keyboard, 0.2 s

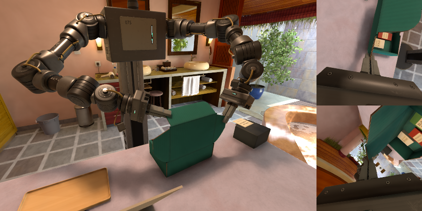R 28 215 432, 96 27 -5, -22 87 43, 2. L 266 280 507, -44 87 -23, -45 1 89, 2. Base. Camera 455, 0 39 92, 100 1 0

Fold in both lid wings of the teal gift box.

R> a1 f6 w3 k8 l4 x2 L> x2
